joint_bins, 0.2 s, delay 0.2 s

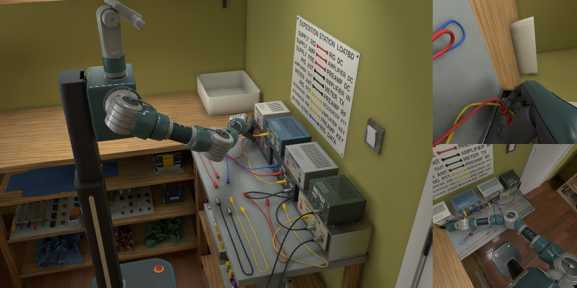R joints 62 1 -87 62 49 -27 -32, 629 231 40, 62 6 -79, -4 100 4, 2, tips 18 34 107, 18 58 109, 6 45 63, -10 44 56, -22 42 51. Torso joints 727. Base. Camera 72 -1411 1031, 19 84 -51, 97 -23 -1

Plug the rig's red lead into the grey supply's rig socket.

126 130 130 134 120 125 134 0 129 127 129 128 129 129 128 128 128 128 128 128 128 128 128 128 128 128 128
